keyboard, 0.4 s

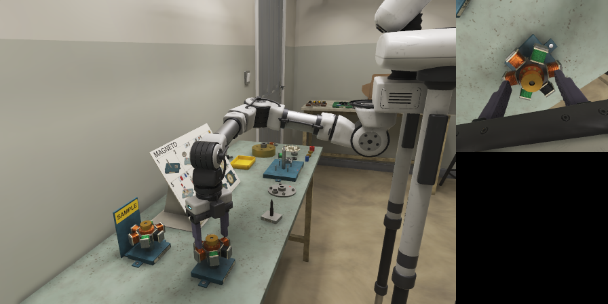R -59 448 663, 0 100 0, 79 0 61, 70. Base. Camera 551, -1 31 95, 100 4 0

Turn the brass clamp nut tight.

> d4 r48 w2 k4 j9
